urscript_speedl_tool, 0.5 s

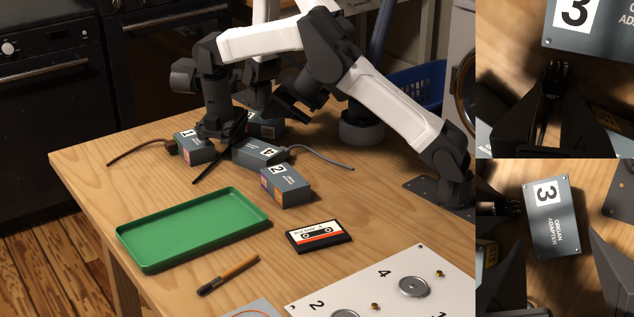R 35 614 1330, -46 86 23, 44 -1 90, 75. L -50 666 1289, 6 99 15, 90 1 -44, 26. Camera 682, -3 49 87, 100 7 0

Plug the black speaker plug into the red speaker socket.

speedl(in_tool([-0.010, -0.003, 0.016, 0.01, -0.01, 0.01]), a=5) # right
rq_move(1) # right
speedl(in_tool([0.003, -0.003, -0.013, 0.00, -0.04, -0.01]), a=5) # left
rq_move(207) # left
